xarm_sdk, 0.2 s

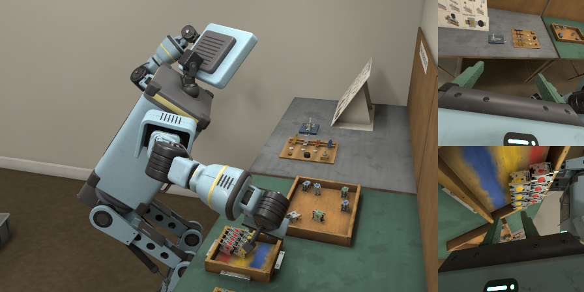R 385 -584 75, -7 68 -73, -93 22 29, 41. L 253 513 302, 72 -41 -56, -50 -86 -2, 110. Base. Camera 307 -1694 791, -3 92 -38, 100 3 -1
right.set_servo_cartesian([385.4, -584.4, 75.0, 158.5, 38.4, -116.9])
right.set_gripper_position(316)
left.set_servo_cartesian([253.2, 512.7, 301.9, -178.5, -55.7, -31.6])
left.set_gripper_position(850)
base.move(0.0, 0.0, 0.0)

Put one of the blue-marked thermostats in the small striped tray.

right.set_servo_cartesian([428.0, -548.7, 84.2, 171.5, 33.0, -101.2])
right.set_gripper_position(355)
left.set_servo_cartesian([253.3, 513.0, 301.7, -178.5, -55.7, -31.5])
base.move(-0.1, 0.0, 0.0)
